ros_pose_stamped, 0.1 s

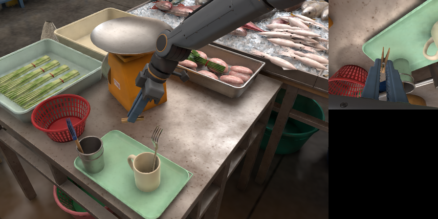R 463 560 140, 1 47 -88, -100 3 0, 11. Camera -222 556 752, 75 -11 -65, -14 -99 0
pose: {position: {x: 0.4630, y: 0.5600, z: 0.1398}, orientation: {x: -0.677, y: 0.695, z: 0.168, w: 0.173}}
gripper: {position: 0.0109}

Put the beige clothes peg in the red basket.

pose: {position: {x: 0.4646, y: 0.6093, z: 0.1516}, orientation: {x: -0.655, y: 0.714, z: 0.165, w: 0.182}}
gripper: {position: 0.0002}
